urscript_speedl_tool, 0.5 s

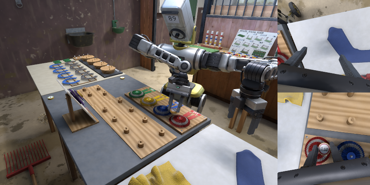R 173 453 715, -24 90 -36, -84 0 54, 35. L 394 406 541, 0 100 -1, 23 -1 -97, 95. Base. Camera 537, 0 45 89, 100 0 0

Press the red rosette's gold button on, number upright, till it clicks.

speedl(in_tool([-0.010, -0.057, 0.006, -0.01, 0.00, 0.01]), a=5) # right
rq_move(255) # right
speedl(in_tool([0.000, 0.000, 0.000, 0.00, 0.00, 0.00]), a=5) # left
rq_move(35) # left
set_base([0.000, 0.000, 0.000])
